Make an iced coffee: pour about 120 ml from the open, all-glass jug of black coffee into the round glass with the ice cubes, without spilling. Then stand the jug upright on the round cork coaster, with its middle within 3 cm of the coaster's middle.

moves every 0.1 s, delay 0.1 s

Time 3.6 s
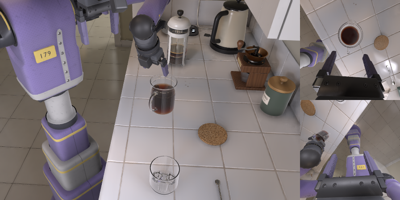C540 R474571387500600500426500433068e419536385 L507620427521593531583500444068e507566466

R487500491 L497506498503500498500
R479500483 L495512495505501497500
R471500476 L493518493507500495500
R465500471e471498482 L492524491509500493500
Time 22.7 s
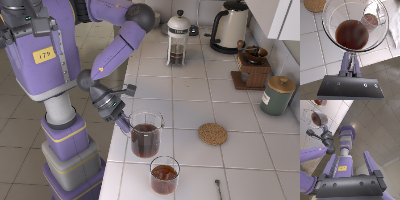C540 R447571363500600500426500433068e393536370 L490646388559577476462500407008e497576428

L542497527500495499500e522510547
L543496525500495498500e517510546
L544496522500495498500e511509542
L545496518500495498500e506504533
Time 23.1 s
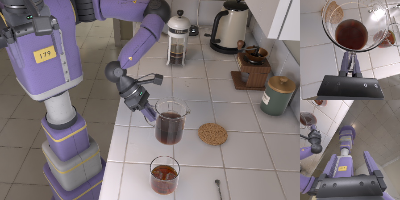C540 R448571363500600500426500433068e393537370 L509646400560577479468499405008e507580449

L546496514500495498500e503500525
L545496511500496498500e501504518
L541495508500496498500
L535495505499496498500
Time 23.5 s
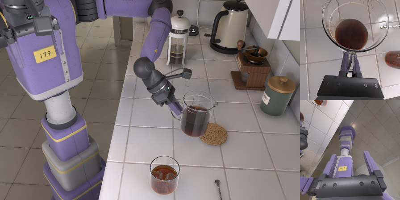C540 R448571363500600500426500433068e393536370 L530646407561577484474500403008e509582463

L526497502
L518500501499498498500
L510505500
L504510499
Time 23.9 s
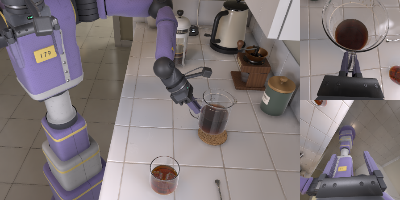C540 R448571363500600500426500433068e393536370 L544647409562577486479499402008e509582464

L500510498
L498507498
L498505499
L498504500
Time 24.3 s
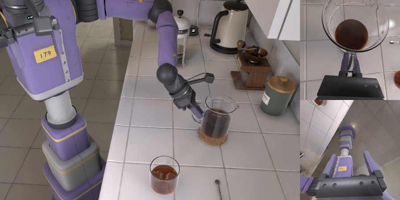C540 R448571363500600500426500433068e393536370 L545652409563577486479499402008e509585462

L498502500
L498500500
L497499500
L498499500500500499500
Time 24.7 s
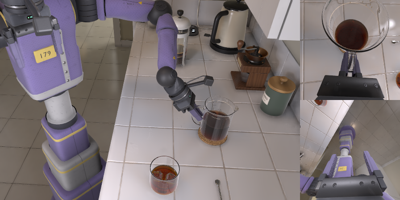C540 R448571363500600500426500433068e393536370 L545654409563576486479499402008e509586462

hold
L498498500
L498500500500500500525
hold
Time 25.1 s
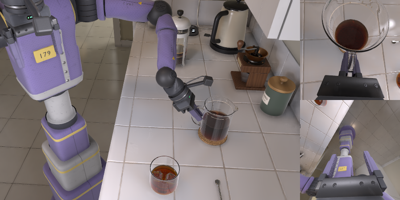C540 R448571363500600500426500433068e393536370 L545654409563576486479500402008e509586461

hold
L499499500
L498498500500500500535
L496495501
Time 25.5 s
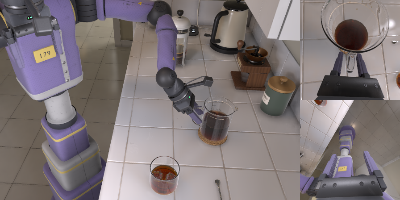C540 R448571363500600500426500433068e393536370 L545654408563576486479500402033e509587461

L493492502
L489486503
L484480504
L480473505
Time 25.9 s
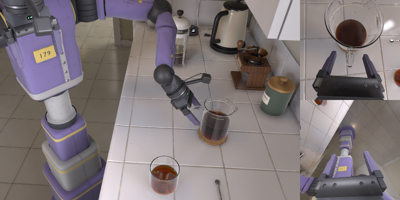C540 R448571363500600500426500433068e393536370 L543651409563576486479499402068e509585463

L478470506
L479472505
Re503502499 L482477504e499488503
L488484503
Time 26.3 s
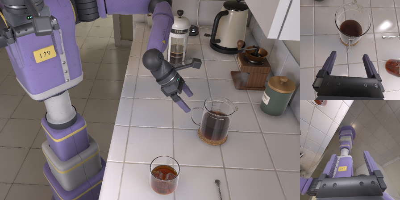C540 R448571363500600500426500433068e393536370 L534639411563576486479499402068e509580469

L492491502
L495496501
L498498501
hold
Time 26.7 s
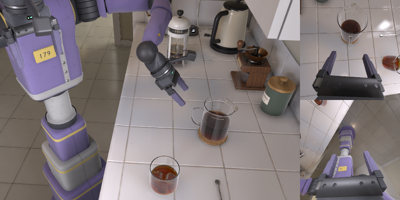C540 R448571363500600500426500433068e393537370 L531634412563576486479499402068e509577470

hold
hold
hold
L498499500
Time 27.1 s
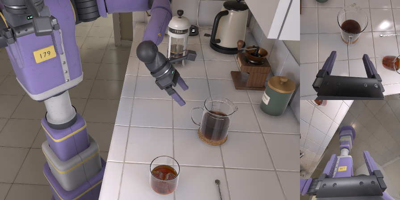C540 R448571363500600500426500433068e393537370 L531634412563576486479499402068e509577470

hold
L498499500
hold
hold
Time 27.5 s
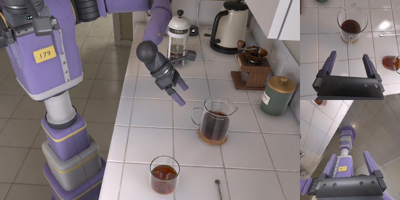C540 R448571363500600500426500433068e393537370 L531634411563576486479499402068e509577470

hold
hold
hold
hold
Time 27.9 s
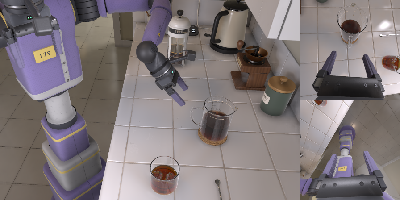C540 R448571363500600500426500433068e393537370 L531634411563576486479499402068e509577470

hold
hold
hold
hold
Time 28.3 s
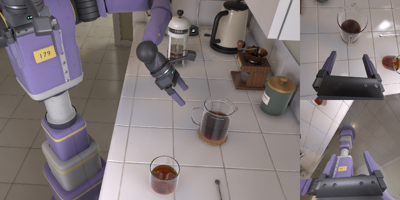C540 R448571363500600500426500433068e393537370 L531634411563576486479499402068e509577470

hold
hold
hold
hold
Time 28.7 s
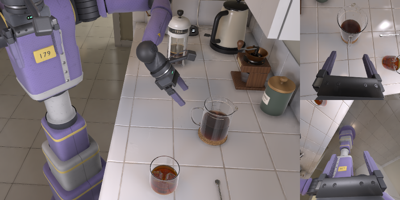C540 R448571363500600500426500433068e393537370 L531634411563576486479499402068e509577470

done
